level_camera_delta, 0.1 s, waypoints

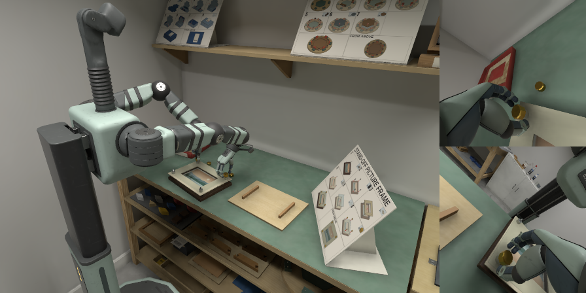R 24 688 1130, 0 100 0, -79 0 -61, 36, tips 13 15 104, 20 64 105, 5 63 105, -8 34 55. L -119 688 1288, 0 100 0, 14 0 -99, 36, tips 13 -15 104, 19 -63 105, 6 -63 105, -8 -34 55. Base. Camera 1617, 0 43 90, 100 1 0

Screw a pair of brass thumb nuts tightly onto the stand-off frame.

R500500499500500500492t500504500i500496500m501496500r500500499 L500500500500500500493t500495500i501503500m500503500r500500500 B500500500
